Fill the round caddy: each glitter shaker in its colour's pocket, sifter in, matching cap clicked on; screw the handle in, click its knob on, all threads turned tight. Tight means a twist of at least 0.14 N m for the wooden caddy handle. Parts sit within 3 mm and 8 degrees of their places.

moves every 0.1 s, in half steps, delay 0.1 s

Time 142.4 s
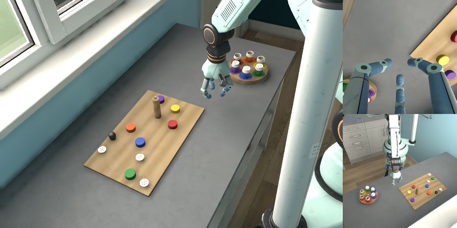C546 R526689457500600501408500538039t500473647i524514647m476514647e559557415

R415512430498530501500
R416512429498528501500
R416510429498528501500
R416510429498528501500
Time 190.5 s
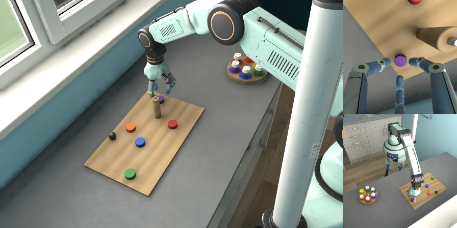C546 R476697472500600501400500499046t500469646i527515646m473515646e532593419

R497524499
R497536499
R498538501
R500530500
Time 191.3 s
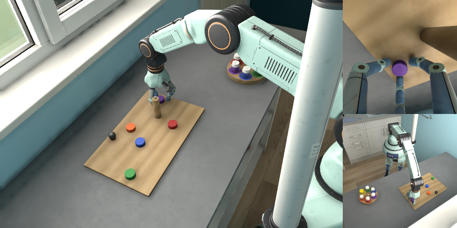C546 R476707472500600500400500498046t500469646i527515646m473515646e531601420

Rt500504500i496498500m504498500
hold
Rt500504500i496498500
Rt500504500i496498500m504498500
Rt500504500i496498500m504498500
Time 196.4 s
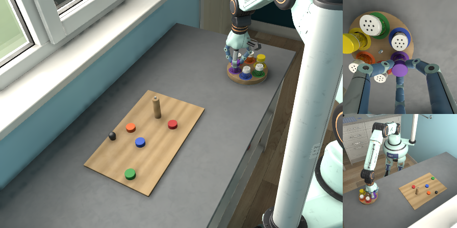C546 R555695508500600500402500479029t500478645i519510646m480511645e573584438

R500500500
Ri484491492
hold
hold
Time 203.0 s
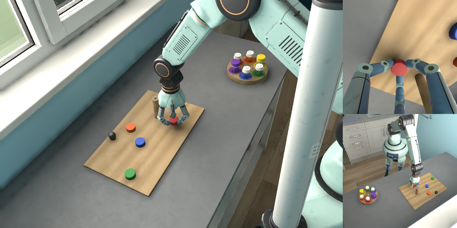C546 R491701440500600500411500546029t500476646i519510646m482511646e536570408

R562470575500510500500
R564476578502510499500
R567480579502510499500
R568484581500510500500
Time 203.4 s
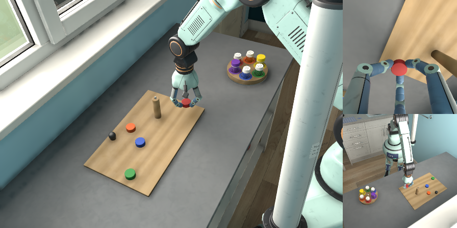C546 R503694455500600499415500552029t500476646i519510646m482511646e545567414

R568486581500510500500
R569486582501510497500
R566488582501510497500
R566490582500510500500
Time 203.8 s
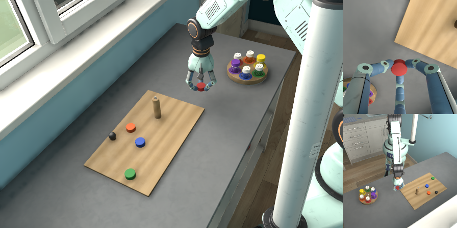C546 R518690472500600499419501559029t500476646i519510646m482511646e554568421

R567490579500508500500
R568488581502510499500
R567490579502510499500
R567492579502510499500
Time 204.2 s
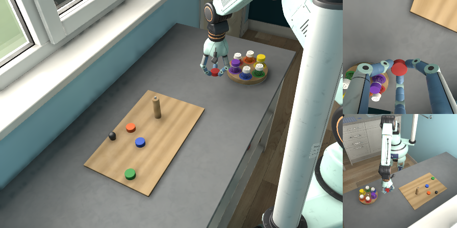C546 R533688490500600499424501564029t500476646i519510646m482511646e562572428

R568494581502510499500
R567494579500510500500
R567496579500510500500
R558502571502508499500m516489491
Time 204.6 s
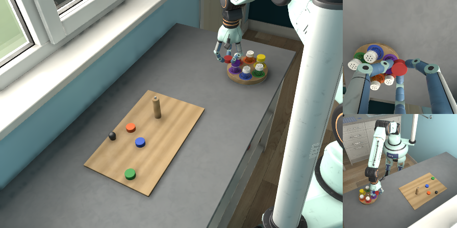C546 R548686507500600499429501570029t500476646i519510646m482511646e570581436

R548506558502506499500
R535510540502504499500
R520512523502504499500
R509510511
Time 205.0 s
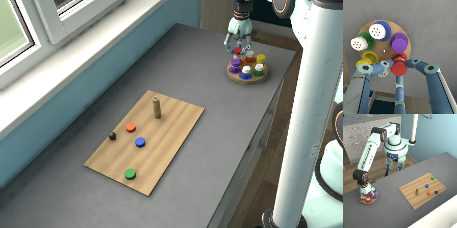C546 R559688521500600499432501574029t500476646i519510646m481510646e576594442

hold
hold
hold
R497502499
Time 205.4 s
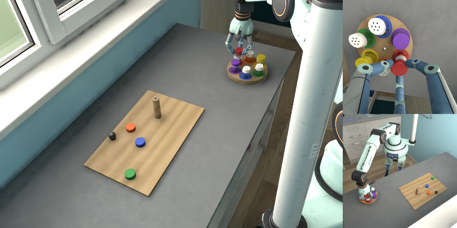C546 R559689522500600499433501574029t500476646i519510646m481510646e576595442

R497506502
R497510502
R497512502
R498510501
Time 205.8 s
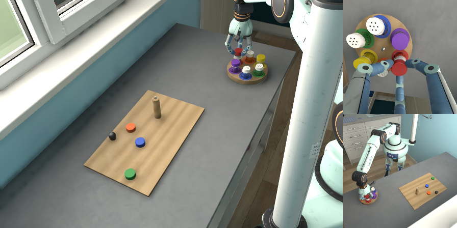C546 R559690522501600499433501574029t500476646i519510646m481510646e575596442

R498510501
R500510500498500501500
R500512500
R500512500t500514494m516490492
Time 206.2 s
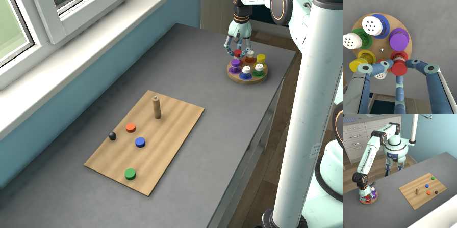C546 R559692522500600499433501574029t500476646i519510646m481510646e575599443

R500510500
R500510500
R500510500
R500512500
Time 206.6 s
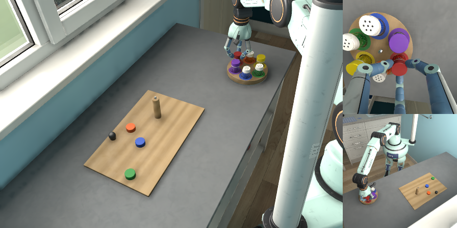C546 R559694522500600499433501574029t500476646i519510646m481510646e575600443

R500516500
R500520500
R500522500
R500500500i484491493
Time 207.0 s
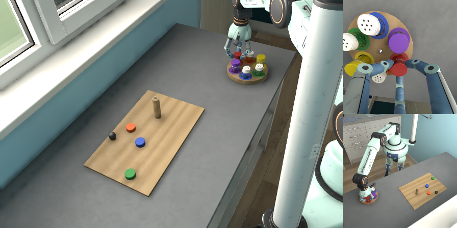C546 R559695522500600499433501574029t500476646i519510646m481510646e575601444

Rt500513495i483491492m518491491
hold
hold
hold
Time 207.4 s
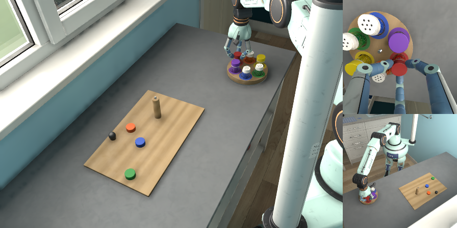C546 R559695522500600499433501574029t500476646i519511646m481511646e575601443

hold
Rt500507498i491495496m509495496
Rt500501500i499500500m500500501
Rt500498500i502501500m498501500
Rt500496500i503502500m497502500
R499504498t500493500i507504500m493504500
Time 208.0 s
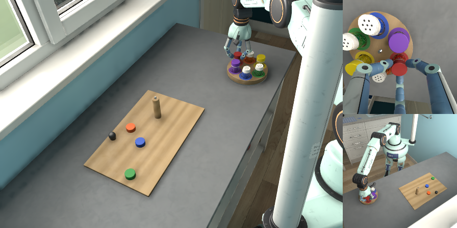C546 R559695522500600499433501574033t500474646i520511646m480512647e575601443

Rt500493500i507504500m492505500
Rt500498500i505503500m495503500
hold
R500490500
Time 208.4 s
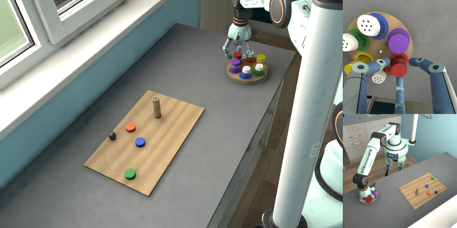C546 R558695522500600499433501574046t500469646i527515646m473516647e575601443

R499476498
R486462488500496500500
R462456471500490500500
R439458452500486500500
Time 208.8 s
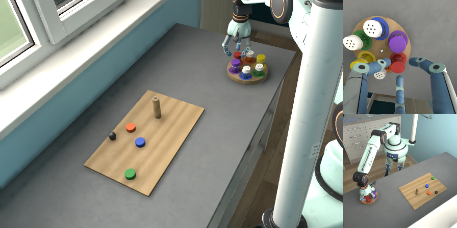C546 R556689520500600499431501573046t500469646i527515646m473516647e575596442

R425466440500484500500
R417472433500482500500
R417478433500482500500
R415482434500482500500
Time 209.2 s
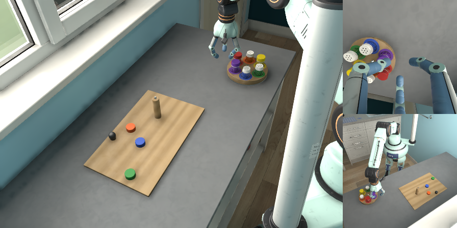C546 R540682507500600500423500563046t500469646i527515646m473516647e567582435

R417486433498480501500
R414488432498480501500
R414488432500482500500
R417488433500482500500
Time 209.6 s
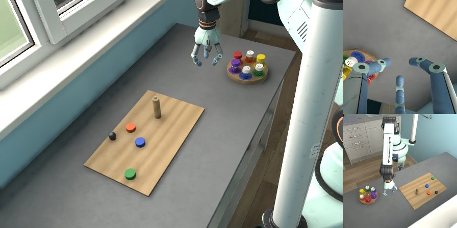C546 R519679490500600500413500550046t500469646i527515646m473516647e556572425

R417488433498482501500
R414488432498482501500
R414490432498480501500
R416492431500480500500
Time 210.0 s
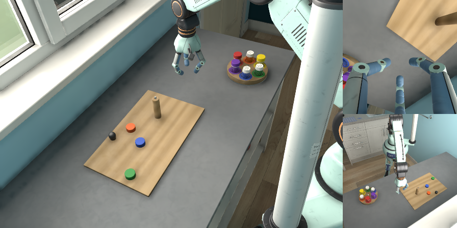C546 R500676476500600500407500537046t500469646i527515646m473516647e548569418

R416492431500482500500
R417496433498482501500
R414498432498482501500
R414502432500482500500
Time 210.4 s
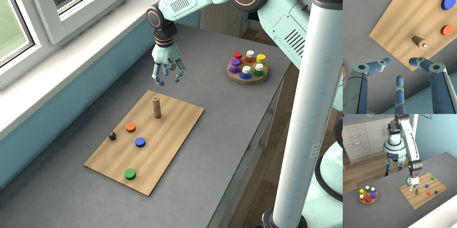C546 R484675463500600500403500525046t500469646i527515646m473516647e541569413

R413508431500480500500
R417516433500480500500
R418526435499482503500
R422536439499482503500
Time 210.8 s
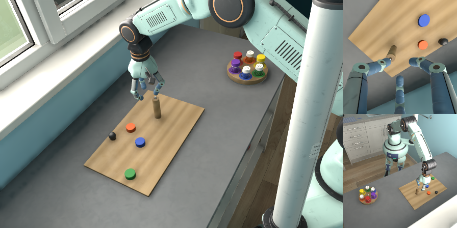C546 R465678448501600500401501511046t500469646i527515646m473516647e531574406

R431548446501482502500
R447558457500484500500
R463566468500486500500
R479560484501488502500
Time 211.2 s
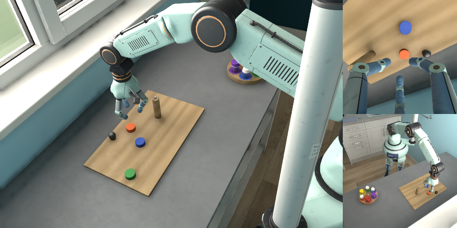C546 R452689437501600500400501498046t500469646i527515646m473516647e521585401

R491544493499492503500
R496528498499496503500
hold
hold
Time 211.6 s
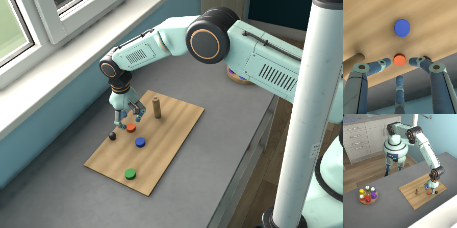C546 R450697436500600500400500493046t500469646i527515646m473516647e518592401

hold
R501512502
R501526502
R500534500
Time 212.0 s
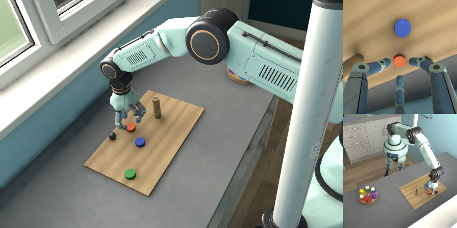C546 R450699436500600500400500493046t500469646i527515646m473516647e518593401

R500536500
R500530500
R500520500
hold
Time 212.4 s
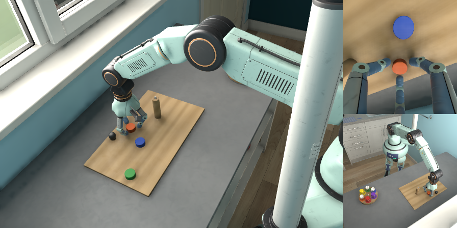C546 R450706436500600500400500493046t500469646i527515646m473516647e517598402

R500502500
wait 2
R500500500t500504500i496498500m505497500
hold
Rt500504500
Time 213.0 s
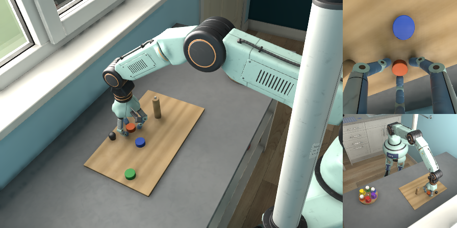C546 R450707436500600500400500493040t500472646i525514646m476514647e516599402

Rt500504500i496498500m505497500
Rt500504500i496498500m505497500
Rt500504500i496498500
Rt500502500i496498500m501500500
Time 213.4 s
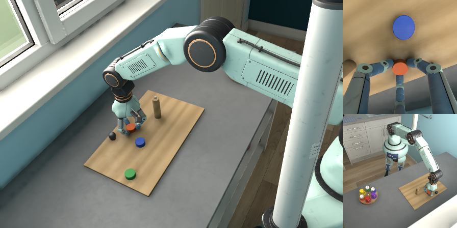C546 R450707436500600500400500493032t500476647i522512647m480512647e516599402

Rt500504499i494497498m507496497
Rt500509496i488493494m513492493
Rt500512495i485491492m517490491
R500490500t500509496i488493494m513493494
R500474500i489494495m512494495
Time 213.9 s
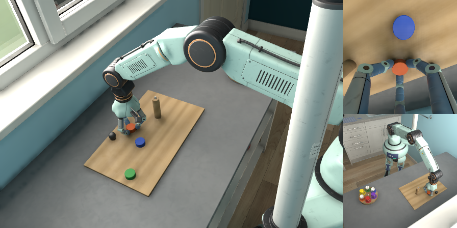C546 R450706436500600500400500493029t500477646i520511646m481510646e517598402

R504450502500498500500
R511426507
R524414516499498498500
R540416528499498498500t500509496i488493494m513493494
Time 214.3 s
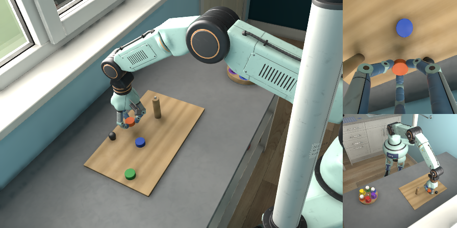C546 R451696437499600500400499492029t500477646i520512646m481511646e519590401

R554428540t500511496i486492493m514492493
R569438550500498500500t500511495i485491492m515491492
R576456555501496497500t500513494i483491491m517490491
R582470561501496497500
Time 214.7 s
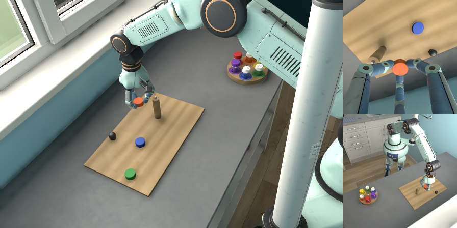C546 R462680445499600500400499491029t500477646i520511646m481510646e528576404

R586484563i484491492
R590490566500498500500t500512495i484490492
R590498566499496498500
R590504566
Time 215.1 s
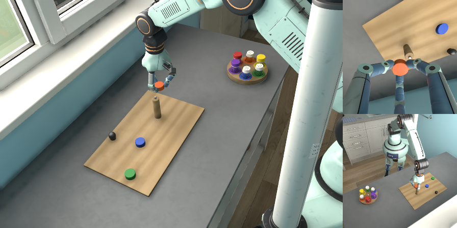C546 R483675460499600500401500488029t500478646i520512646m481510646e541568411

R590506566502498499500
R592508566502496499500
R589508564
R590510566499498498500
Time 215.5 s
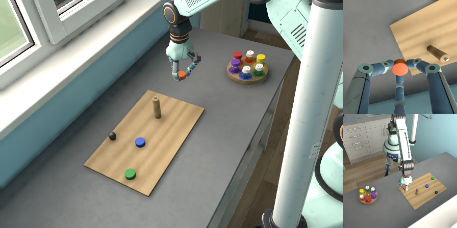C546 R501676472500600500401500486029t500478646i520512646m481510646e548567416

R591510567500498500500
R590510566502496499500
R589508564
R591508565502498499500
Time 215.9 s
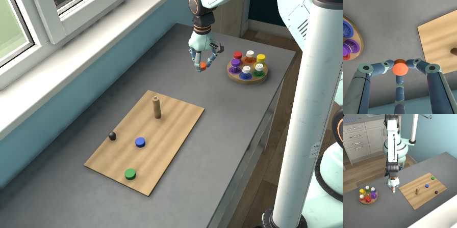C546 R520679487500600500401500484029t500478646i520512646m481510646e557568423

R590510566500498500500
R589510564500498500500
R589512564501496497500
R590512566
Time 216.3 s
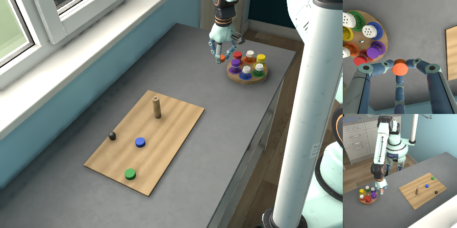C546 R540681501499600500402499482029t500478646i520511646m481510646e567573431

R589514564502498499500m517492492
R589516564
R584518560500498500500
R574518554500496500500
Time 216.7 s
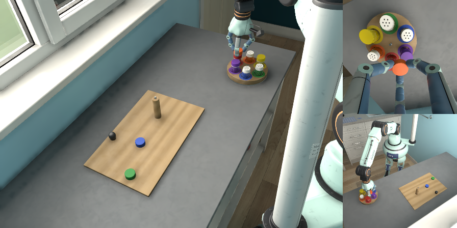C546 R559684515500600500402500480029t500478646i520511646m481511646e576583438

R554518540
R537520527
R519516512502500499500
hold
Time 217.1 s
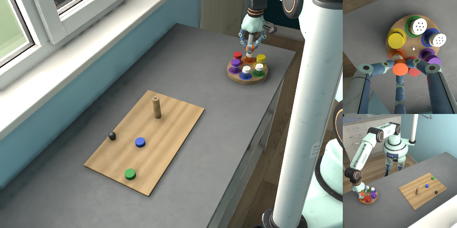C546 R572688524500600499402500478029t500478646i520511646m482511646e582595443

R501500502
hold
hold
R498502501
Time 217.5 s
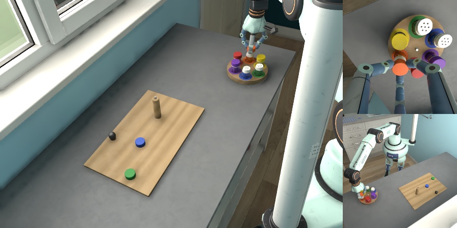C546 R573689525500600500402500478029t500478646i520511646m482511646e583596444

R498508501
R498512501
R499512503
R499510503
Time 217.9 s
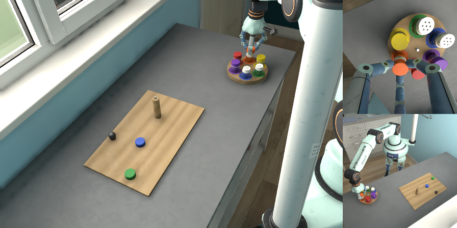C546 R573691525500600500402500478029t500478646i520511646m482511646e583597444

R500510500
R500510500
R500510500
R500510500
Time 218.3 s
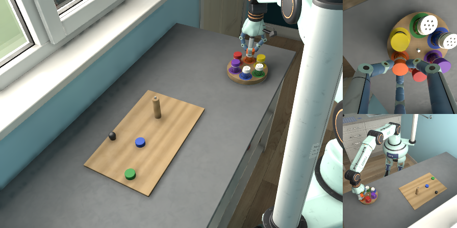C546 R573693525500600500402500478029t500478646i520511646m482511646e583599444

R500510500
R500510500
R500512500
R500512500
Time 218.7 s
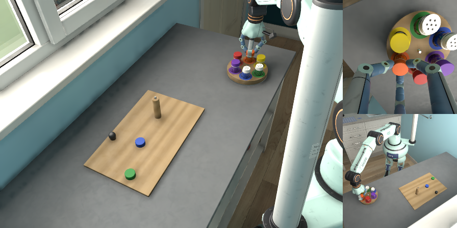C546 R573695525500600500402500478029t500478646i520511646m482511646e583600445

R500516500
R500520500
R499522498
R500500500i483491492m515491493
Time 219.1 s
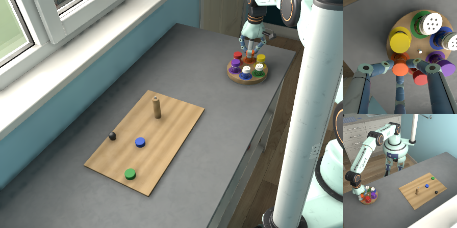C546 R573695525500600501402500479028t500478645i521511645m482511646e583601445

Rm516490491
hold
hold
hold
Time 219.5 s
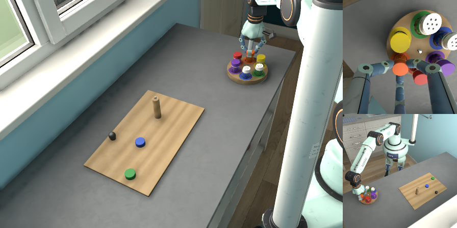C546 R573695525500600500402500479029t500478646i521511646m482510646e583600445

hold
Rt500508497i490494495m510494495
R501504497t500501500i498499500m502499500
Rt500498500i501501500m499501500
Rt500496500i503502500m497502500
R500504500t500494500i505503500m494504500
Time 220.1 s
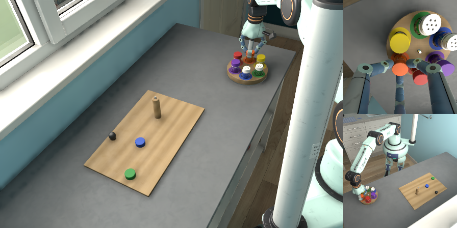C546 R573695525500600500402500478032t500476646i522512646m480511646e583600445

Rt500493500i506504500m493504500
Rt500496501i504502501
hold
R500492500
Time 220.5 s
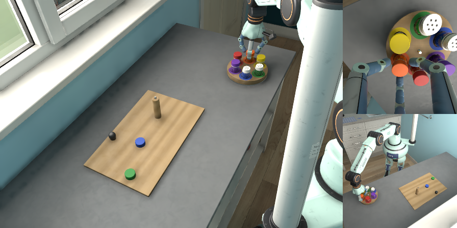C546 R573695525500600500402500479046t500469646i527515646m474515646e583600445

R500476500
R493460492
R474448476500504500500
R454448457500510500500
